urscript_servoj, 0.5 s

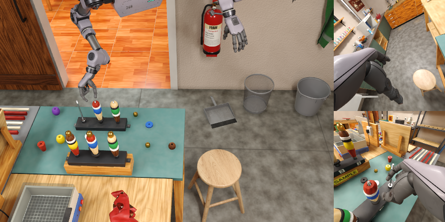R joints -53 8 122 -42 -56 132, 187 -392 192, 51 3 -86, -6 -100 -7, 22, tips 15 21 124, 23 71 126, 5 45 63, -12 43 56, -28 39 52. L joints 4 74 125 -122 71 -144, 418 341 434, 0 0 -100, -100 0 0, 96, tips 15 12 123, 26 -105 124, 5 -106 125, -16 -106 122, -40 -102 103. Torso joints 801. Base. Camera 1574 -539 1482, -62 27 -73, 44 90 -5
servoj([-0.9284, 0.1395, 2.1368, -0.7299, -0.9754, 2.3030]) # right
rq_move(196) # right
set_thumb([0.015, 0.021, 0.124]) # right
set_index([0.023, 0.071, 0.126]) # right
set_middle([0.005, 0.045, 0.063]) # right
set_ring([-0.012, 0.043, 0.056]) # right
set_little([-0.028, 0.039, 0.052]) # right
servoj([0.0621, 1.2952, 2.1844, -2.1292, 1.2451, -2.5175]) # left
rq_move(0) # left
set_thumb([0.015, 0.012, 0.123]) # left
set_index([0.026, -0.105, 0.124]) # left
set_middle([0.005, -0.106, 0.125]) # left
set_ring([-0.016, -0.106, 0.122]) # left
set_little([-0.040, -0.102, 0.103]) # left
set_torso([0.801])
set_base([0.000, 0.000, 0.0000])

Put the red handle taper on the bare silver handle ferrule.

servoj([-0.9870, 0.4207, 1.9588, -0.6164, -1.0636, 2.7833]) # right
rq_move(169) # right
set_thumb([0.015, 0.014, 0.124]) # right
set_index([0.024, 0.079, 0.126]) # right
set_middle([0.005, 0.043, 0.074]) # right
set_ring([-0.012, 0.040, 0.065]) # right
set_little([-0.027, 0.038, 0.059]) # right
servoj([0.0634, 1.2939, 2.1842, -2.1302, 1.2465, -2.5183]) # left
set_base([0.000, 0.000, 0.0004])
